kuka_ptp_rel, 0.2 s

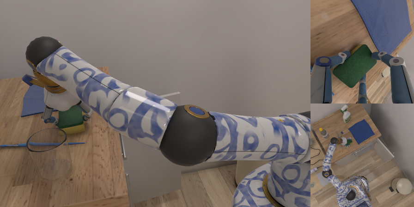R joints -21 70 -96 69 53 78 99, 590 -275 914, 0 -52 -85, -87 -42 26, 61, tips 0 -41 147, 30 17 147, -33 21 147. Torso joints 367. Camera 476 438 1326, -14 -85 -50, -98 20 -5

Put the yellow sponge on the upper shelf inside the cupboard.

PTP_REL {A1 0.07, A2 -0.08, A3 -0.02, A4 -0.07, A5 -0.04, A6 0.05, A7 -0.04}
GRIP(32.8)
SET_thumb({thumb_x 0.0, thumb_y 7.4, thumb_z -2.3})
SET_index({index_x -8.4, index_y -4.7, index_z -2.2})
SET_middle({middle_x 8.5, middle_y -5.3, middle_z -2.2})
